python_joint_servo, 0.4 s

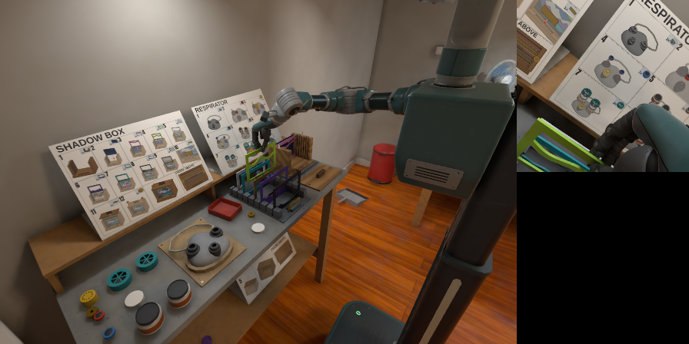R joints 78 23 -77 104 -139 92 -103, 574 34 1055, 5 0 -100, 100 -4 5, 0, tips 15 41 124, 24 54 126, 6 54 125, -10 40 60, -21 39 55. Torso joints 756. Base. Camera 24 702 1447, 56 -66 -50, -77 -63 -4
arm.servo_j([1.355, 0.402, -1.347, 1.812, -2.424, 1.607, -1.804])
arm.gripper.move(0.000)
arm.move_thumb(0.015, 0.041, 0.124)
arm.move_index(0.024, 0.054, 0.126)
arm.move_middle(0.006, 0.054, 0.125)
arm.move_ring(-0.010, 0.040, 0.060)
arm.move_little(-0.021, 0.039, 0.055)
torso.move(0.756)
base.move(0.000, 0.000, 0.000)

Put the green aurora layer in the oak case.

arm.servo_j([1.449, 0.483, -1.233, 1.827, -2.292, 1.666, -1.919])
arm.move_thumb(0.016, 0.054, 0.119)
arm.move_index(0.022, 0.047, 0.123)
arm.move_middle(0.006, 0.048, 0.122)
arm.move_ring(-0.010, 0.040, 0.058)
arm.move_little(-0.021, 0.040, 0.052)
